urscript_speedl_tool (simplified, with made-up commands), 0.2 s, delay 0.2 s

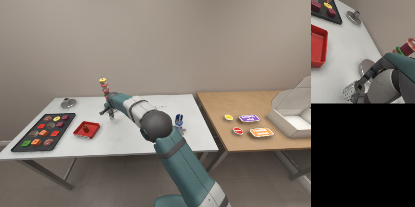R -310 586 568, -2 100 2, -65 -3 76, 11, tips 15 30 124, 16 69 125, 6 44 65. Base. Camera 1474, 0 65 76, 100 0 0

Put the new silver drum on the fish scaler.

speedl(in_tool([-0.104, -0.097, -0.156, -0.58, -0.04, 0.16]), a=5)
rq_move(255)
set_thumb([0.000, 0.000, 0.000])
set_index([0.000, 0.000, 0.000])
set_middle([0.000, 0.005, -0.002])
set_base([0.000, 0.000, 0.00])
